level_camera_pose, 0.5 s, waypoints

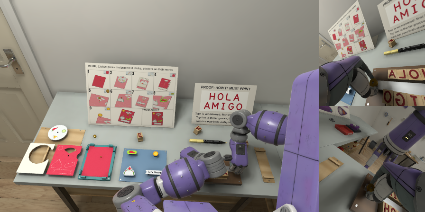R 358 853 436, -1 100 0, -2 0 -100, 12, tips 15 28 124, 15 67 126, 6 43 74, -10 40 66. L 166 853 444, 1 100 1, 53 0 -85, 13, tips 15 -25 124, 16 -64 125, 6 -43 74, -10 -40 66. Base. Camera 894, 3 74 67, 100 -5 0
R589713359499600500498500400012t500500500i500500500m500500500r500500500 L541713361501600501553500415013t500500500i500500500m500500500r500500500 B500500500

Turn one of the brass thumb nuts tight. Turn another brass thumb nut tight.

R590713359500600500455500410000t501518495i503481494m500500495r500500496 L542714361500600500511500401000t502479494i502517494m500500495r500500495
